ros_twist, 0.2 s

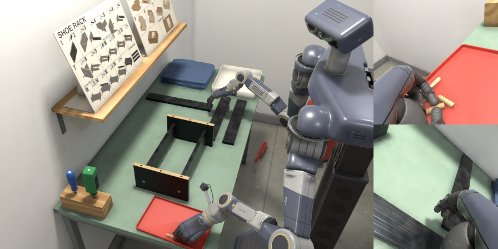R 467 -428 68, 0 0 -100, 100 -1 0, 80, tips 15 -1 124, 21 94 125, 4 95 125, -13 95 122, -28 96 107. L 436 319 1, 40 -14 -90, -59 -79 -14, 0, tips 18 -36 106, 19 -54 108, 7 -45 64, -10 -42 57, -22 -41 52. Base. Camera 205 1004 1093, 23 -75 -62, -95 -30 0

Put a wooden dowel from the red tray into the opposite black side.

right_twist: {linear: {x: 0.000, y: 0.000, z: 0.000}, angular: {x: 0.00, y: 0.00, z: 0.00}}
right_gripper: {position: 0.080}
right_thumb: {thumb_x: 0.000, thumb_y: 0.000, thumb_z: 0.000}
right_index: {index_x: 0.000, index_y: 0.000, index_z: 0.000}
right_middle: {middle_x: 0.000, middle_y: 0.000, middle_z: 0.000}
right_ring: {ring_x: 0.000, ring_y: 0.000, ring_z: 0.000}
right_little: {little_x: 0.000, little_y: 0.000, little_z: 0.000}
left_twist: {linear: {x: 0.000, y: -0.001, z: 0.010}, angular: {x: 0.00, y: 0.00, z: 0.00}}
left_gripper: {position: 0.000}
left_thumb: {thumb_x: 0.000, thumb_y: -0.009, thumb_z: -0.005}
left_index: {index_x: 0.000, index_y: 0.000, index_z: 0.000}
left_middle: {middle_x: 0.000, middle_y: 0.000, middle_z: -0.005}
left_ring: {ring_x: 0.000, ring_y: 0.000, ring_z: 0.000}
left_little: {little_x: 0.000, little_y: 0.000, little_z: 0.000}
cmd_vel: {linear: {x: 0.000, y: 0.000}, angular: {z: 0.00}}
